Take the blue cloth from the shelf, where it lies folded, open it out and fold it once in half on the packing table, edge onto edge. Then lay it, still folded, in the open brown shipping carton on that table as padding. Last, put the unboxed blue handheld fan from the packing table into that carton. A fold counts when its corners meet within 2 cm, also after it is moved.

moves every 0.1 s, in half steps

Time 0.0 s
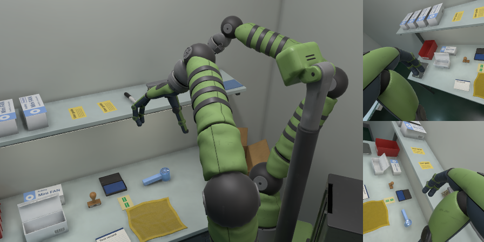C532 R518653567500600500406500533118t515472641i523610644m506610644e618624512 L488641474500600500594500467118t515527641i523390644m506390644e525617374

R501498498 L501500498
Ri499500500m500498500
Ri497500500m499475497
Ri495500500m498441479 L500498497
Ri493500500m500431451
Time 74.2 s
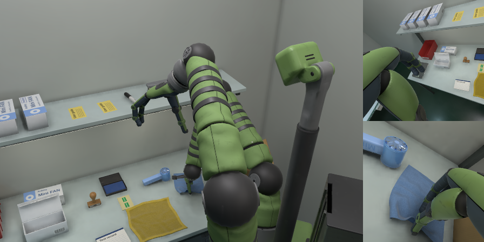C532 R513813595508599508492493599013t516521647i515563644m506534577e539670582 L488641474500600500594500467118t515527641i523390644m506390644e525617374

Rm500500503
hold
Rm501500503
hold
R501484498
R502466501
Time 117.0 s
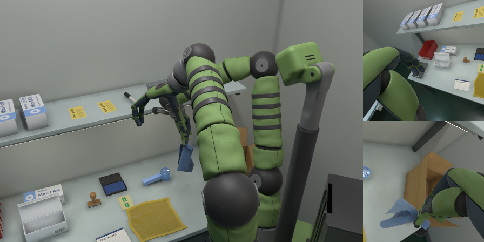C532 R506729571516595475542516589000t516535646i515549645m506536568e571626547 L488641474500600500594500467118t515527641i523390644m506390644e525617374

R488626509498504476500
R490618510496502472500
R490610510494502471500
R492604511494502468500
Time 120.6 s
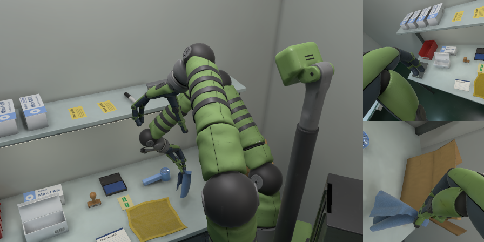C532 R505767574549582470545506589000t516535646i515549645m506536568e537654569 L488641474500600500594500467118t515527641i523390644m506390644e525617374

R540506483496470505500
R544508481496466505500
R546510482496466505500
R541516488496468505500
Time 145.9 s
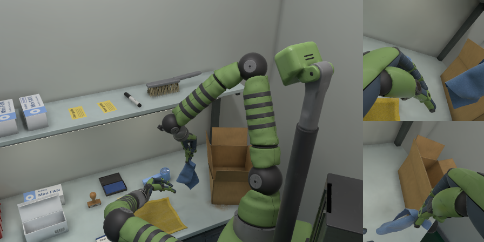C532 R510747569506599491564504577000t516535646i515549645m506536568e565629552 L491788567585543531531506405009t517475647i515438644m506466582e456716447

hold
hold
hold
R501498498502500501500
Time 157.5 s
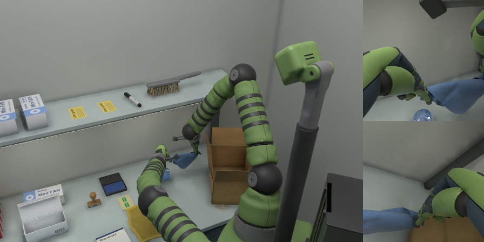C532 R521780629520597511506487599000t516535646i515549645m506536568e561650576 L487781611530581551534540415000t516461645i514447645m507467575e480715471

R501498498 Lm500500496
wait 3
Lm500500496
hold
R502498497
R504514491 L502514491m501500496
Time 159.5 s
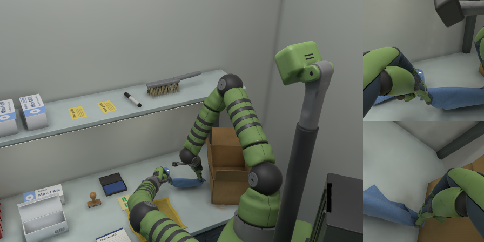C532 R527805603531595496512500599000t516535646i515549645m506536568e551666584 L489804595545579542526533409000t516461645i514447645m506468572e473727464

R508540436490504493500 L502538464496510492500
R506534445492504494500 L503532470498510493500
R505526456494504495500 L504524475498508496500
R504516471 L503516482m501499496
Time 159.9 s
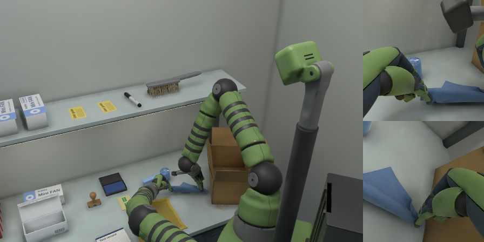C532 R528811593534594491515504599000t516535646i515549645m506536568e546671586 L490811590551577538522530407000t516461645i514447645m506468572e472729464

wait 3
R501498498
hold
Rt499508500i501491496m501500500
Rt499496501i501502498m500498506
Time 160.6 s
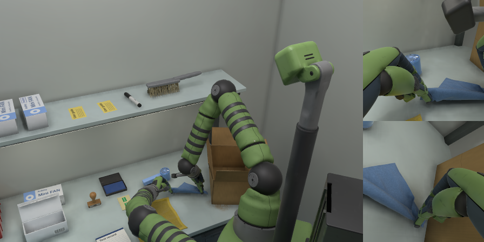C532 R528812592535593490515505599000t516535646i514549645m507535568e545672586 L490812589551578537522530407000t516461645i514447645m507467571e472729463

Rt499486501i500512499m500499505
Rt498484500i500514499m500499510
Rt498486500i500513500m500500508
Rt498493500i500505500
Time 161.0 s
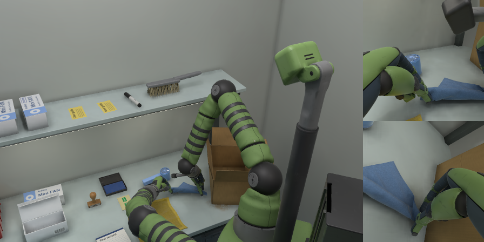C532 R528812592535593490515505599013t516520647i515564644m506533577e545672586 L490812589551578537522530407000t516461645i514447645m507467571e472729463

hold
Rm500500503
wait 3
Rt499500499m500501503
R493480502502504504500
R483456510501510508500
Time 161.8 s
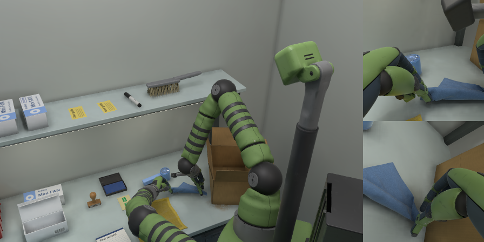C532 R527811592533594490516505599013t516520647i515564644m506533580e545672586 L490812589551578537522530407000t516461645i514447645m507467571e472729463

R474452518503518512500t499499499
R470466523504522515500
R468486529504526518500
R466498532506528519500
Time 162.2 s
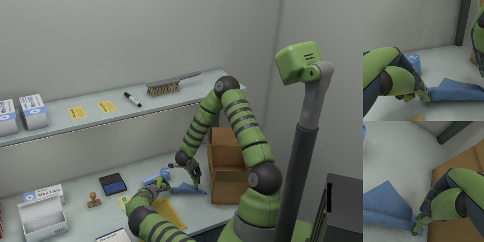C532 R522806596523597488529505596012t516521647i515564644m506533580e548667584 L490812589551578537522530407000t516461645i514447645m507467571e472729463

R464502535507532520500t499497499m500500502e507516510
R462504534509532522500e506520512
R464504535510532520500
R467506535510532520500
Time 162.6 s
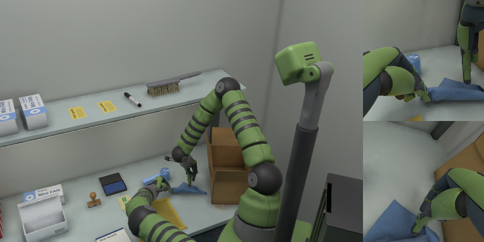C532 R514807603509599490546505589012t516521647i515564644m506533580e549669586 L490812589551578537522530407000t516461645i514447645m507467571e472729463

R468506533510530517500
R470506530511528516500
R475506524509522512500
R480504517507518510500
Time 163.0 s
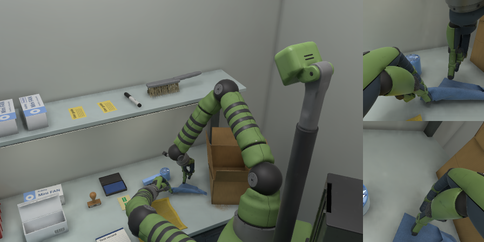C532 R509809608500600494559505581012t516521647i515564644m506533580e548672587 L490812589551578537522530407000t516461645i514447645m507467571e472729463

R487502510505512506500m500501502
hold
R499498502t499497498
hold
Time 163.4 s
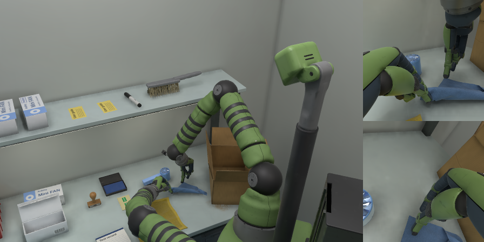C532 R507809610497600496562505578011t516522647i515564644m506534581e547673587 L490812589551578537522530407000t516461645i514447645m507467571e472729463

hold
hold
R498506499500498500500
R496512499500496500500
R494516501499494502500
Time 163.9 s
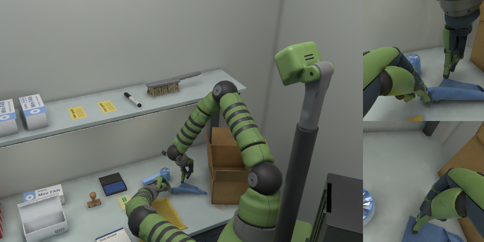C532 R507810610497600496561505579010t517524647i515564644m506534581e547674587 L490812589551578537522530407000t516461645i514447645m507467571e472729463

R493516502500494503500
hold
hold
R501498498500498500500
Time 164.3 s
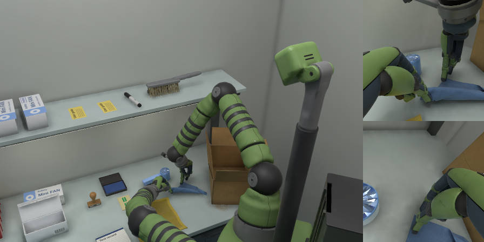C532 R506813610496600496559506580010t517524647i515564644m506534581e546676588 L490812589551578537522530407000t516461645i514447645m507467571e472729463

hold
hold
hold
R501500498
R501504498
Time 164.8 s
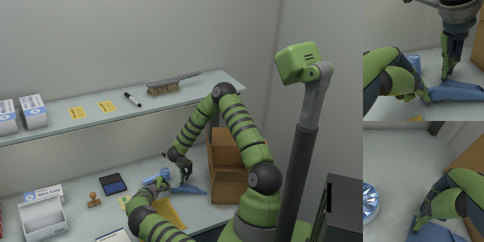C532 R506813610496600495559506581010t517524647i515564644m506534581e546676588 L490812589551578537522530407000t516461645i514447645m507467571e472729463

R501508498
R501510498
R500512497
R500512497t499494499m500500501
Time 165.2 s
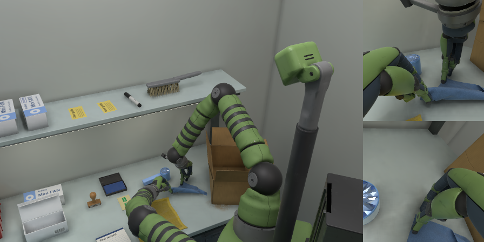C532 R506814611496600496559506581010t516524647i515564644m506534581e546677588 L490812589551578537522530407000t516461645i514447645m507467571e472729463

R501498498
Rt498493499
R502498497t498492499
Rm501500500
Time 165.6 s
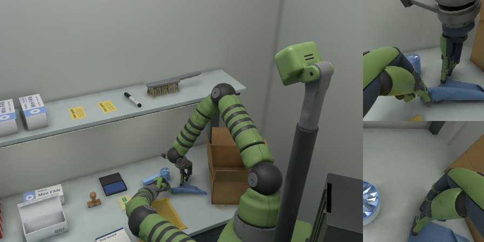C532 R506814611496600495559506581013t516521647i515564644m506534581e546677588 L490812589551578537522530407000t516461645i514447645m507467571e472729463

Rt497494500
hold
Rt497495500
hold
Rt497497499
Rt497498499
R500498497t498499500i500498500
Rt499505500i500495500
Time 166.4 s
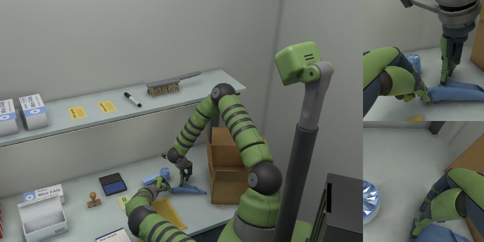C532 R506814610496600495559506581016t516517647i515563644m506533581e546677588 L489812589551578537522530407000t516461645i514447645m507467571e472729463

hold
Rt499505500i500495500
Rt499505500i500495500
Rt499505500i500495500
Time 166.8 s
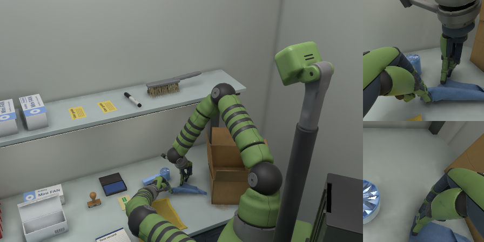C532 R506814610496600495559506581009t516522647i515558644m506534581e546677588 L490812589551578537522530407000t516461645i514447645m507467571e472729463

Rt499505500i500495500
Rt498505500i500494500
Rt498505500i500494500
Ri500494500
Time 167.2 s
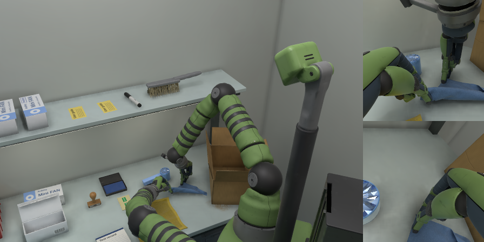C532 R506814610496600495559506581002t516526647i515551644m507534581e546677588 L490812589551578537522530407000t516461645i514447645m507467571e472729463

Rt499504500i500494500m500499500
Rt499504500i500494500
R502500497i500494499
Rt499504499i500494499
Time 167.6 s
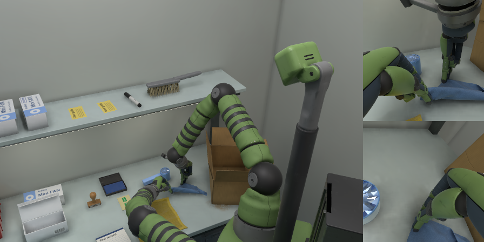C532 R506814610496600495559506581000t516528647i515544644m506534581e546677588 L490812589551578537522530407000t516461645i514447645m507467571e472729463

hold
R501500498t499504499
R501500498t499505500
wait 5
R501502498t499501500
Rt499505500i501494497m500499499
R501500498t499509500i502491496m500500496
Rt500511499i502490495
Rm500500496
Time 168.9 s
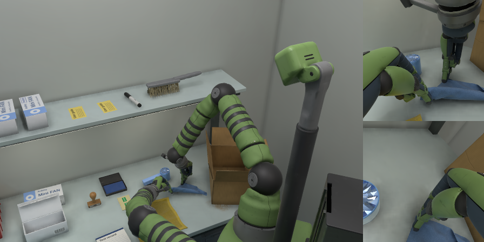C532 R506814610496600495559506581000t516529646i516540643m506535578e546677588 L490812589551578537522530407000t516461645i514447645m507467571e472729463

Rm500500496
hold
Rm500500496
hold
Rm501500496
hold
Rm500500496
Rt499510500m500500496
hold
Rm500500496
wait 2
R502488494m501500496
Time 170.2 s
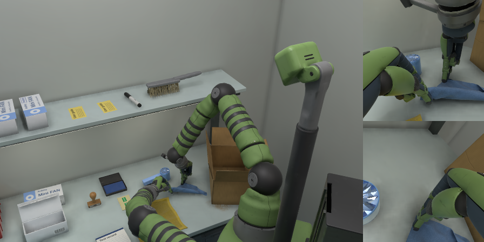C532 R506814611496600495559506581000t516530646i516541644m506536574e546677588 L490812589551578537522530407000t516461645i514447645m507467571e472729463

R506478489
R505466486
R505460486m500500496
R505462486
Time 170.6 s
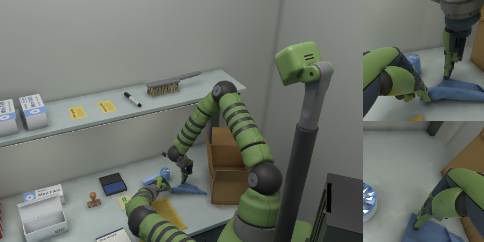C532 R507810609496600496559506581000t516530647i515541644m507536573e547673587 L490812589551578537522530407000t516461645i514447645m507467571e472729463

R506466489
R503476492i501494496
Rm500500496
hold
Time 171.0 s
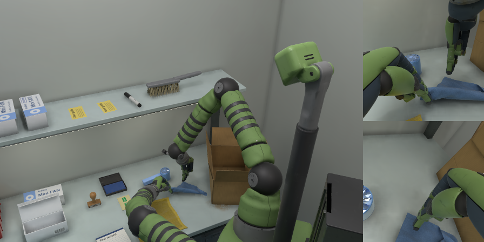C532 R507806608496600496559506581000t516531647i515542644m506536572e548670585 L490812589551578537522530407000t516461645i514447645m507467571e472729463

Rt499503500i501499499
Rt499502500
Ri500499499m500499499
Rt499500500i500500499m500499500
Rt499495500i499508500m500500503
Rt499489499i500517500m500497506
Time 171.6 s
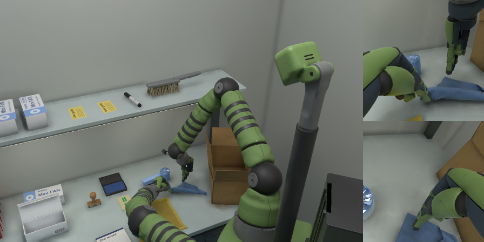C532 R507806608496600495559506581000t516529647i515547643m506536573e548669585 L490812589551578537522530407000t516461645i514447645m507467571e472729463

Rt499488499i500519500m500497506
Rm500498505
hold
Rm500500504
Rt499496499
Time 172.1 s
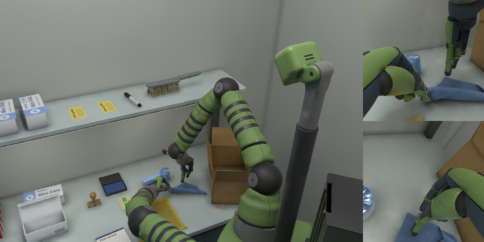C532 R507806608496600495559506581012t516521647i515564643m506533578e548669585 L490812589551578537522530407000t516461645i514447645m507467571e472729463

R500502500m500501504
R498508503499498502500
R497514508495496504500
R496518509494496505500
